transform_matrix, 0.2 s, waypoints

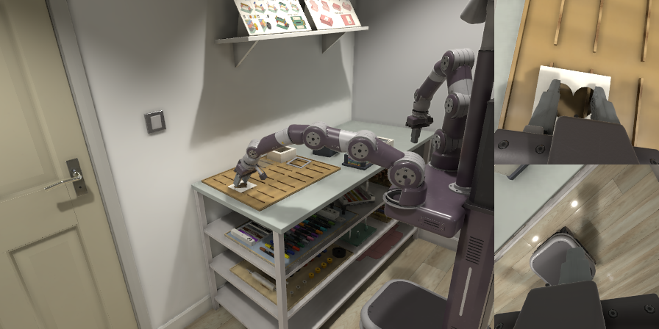R 270 -372 914, 9 -5 -99, -48 -88 0, 0. L 716 377 832, 56 -1 -83, -1 -100 0, 41. Base. Camera -349 1191 1445, 72 -58 -37, -65 -75 -8
right matrix: 0.872 -0.481 0.094 0.270 -0.478 -0.877 -0.046 -0.372 0.105 -0.004 -0.995 0.914; gripper: 0.000
left matrix: 0.831 -0.012 0.556 0.716 -0.011 -1.000 -0.006 0.377 0.556 -0.001 -0.831 0.832; gripper: 0.041
base: 0.000 0.000 0.000

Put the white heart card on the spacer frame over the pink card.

right matrix: 0.872 -0.481 0.093 0.270 -0.478 -0.877 -0.045 -0.372 0.103 -0.005 -0.995 0.914
left matrix: 0.831 -0.012 0.556 0.717 -0.011 -1.000 -0.005 0.376 0.556 -0.001 -0.831 0.832
